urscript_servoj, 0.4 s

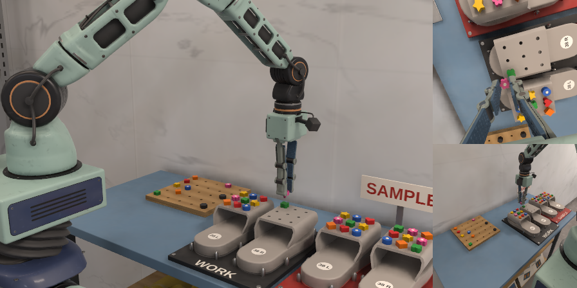R joints 43 45 19 89 -19 49 72, 506 -280 135, -1 0 -100, -100 -1 1, 20. Torso joints 417. Base. Camera -497 -849 536, 76 60 -25, 61 -79 -1
servoj([0.7587, 0.7926, 0.3365, 1.5533, -0.3243, 0.8585, 1.2620])
rq_move(219)
set_torso([0.417])
set_base([0.000, 0.000, 0.0000])

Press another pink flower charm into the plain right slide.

servoj([0.8396, 0.8082, 0.3537, 1.5256, -0.3457, 0.8757, 1.2007])
rq_move(236)
